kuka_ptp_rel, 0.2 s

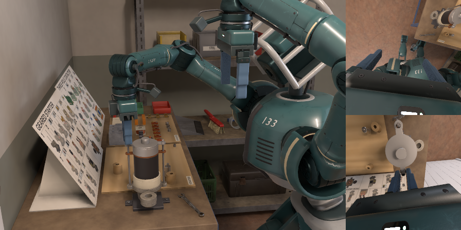R joints 125 15 -109 74 -55 92 47, 490 -58 211, -1 0 -100, -12 99 0, 17. L joints 170 37 -117 93 -27 114 -125, 263 187 417, 0 0 -100, 0 -100 0, 110. Torso joints 257. Base. Camera 502 987 625, -13 -94 -32, -99 14 -1

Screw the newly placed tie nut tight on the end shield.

R: PTP_REL {A1 -2.28, A2 0.82, A3 3.72, A4 0.24, A5 -3.03, A6 1.88, A7 -21.02}
L: PTP_REL {A1 0.01, A2 -0.07, A3 0.02, A4 -0.02, A5 0.03, A6 -0.01, A7 0.03}
